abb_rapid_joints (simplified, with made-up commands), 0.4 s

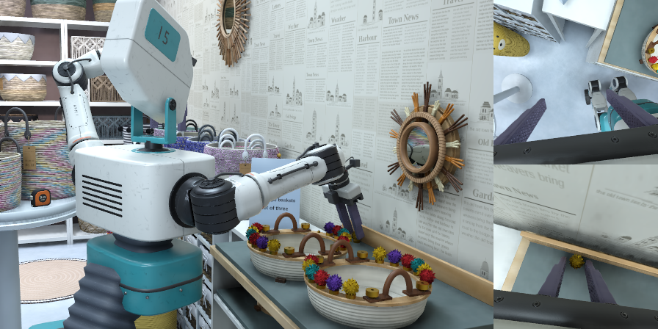R joints 103 9 -109 49 -89 72 -123, 702 -138 847, 38 -12 -92, -28 -96 0, 40. L joints -3 143 36 87 -33 110 -152, 327 296 1156, 0 0 -100, 0 -100 0, 128. Torso joints 215. Base. Camera -646 -1027 1274, 70 70 -14, 71 -70 2
T_ROB_R: MoveAbsJ [102.5,9.1,-109.2,48.6,-88.8,72.4,-123.3], v10, fine, tool0;
T_ROB_R: g_MoveTo 40.1;
T_ROB_L: MoveAbsJ [-3.0,143.2,36.4,87.2,-33.2,110.5,-151.6], v10, fine, tool0;
T_ROB_L: g_MoveTo 128.0;
Set_torso [215.3];
Set_base [0.0,0.0,0.0];

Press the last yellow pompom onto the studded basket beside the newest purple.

T_ROB_R: MoveAbsJ [101.8,9.3,-109.4,48.9,-89.2,71.7,-122.9], v30, fine, tool0;
